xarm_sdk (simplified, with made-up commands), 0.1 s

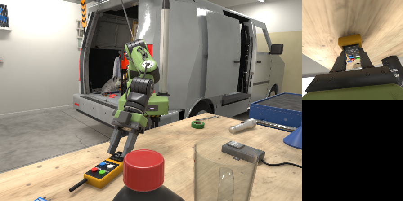R 661 13 944, 54 -26 -80, 42 91 0, 41. Camera 1207 125 1219, -98 -4 -21, -4 100 2
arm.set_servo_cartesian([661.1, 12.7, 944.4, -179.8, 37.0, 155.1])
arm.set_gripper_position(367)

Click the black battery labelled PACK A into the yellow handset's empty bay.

arm.set_servo_cartesian([660.4, 12.6, 944.0, -179.8, 36.9, 155.1])
arm.set_gripper_position(620)
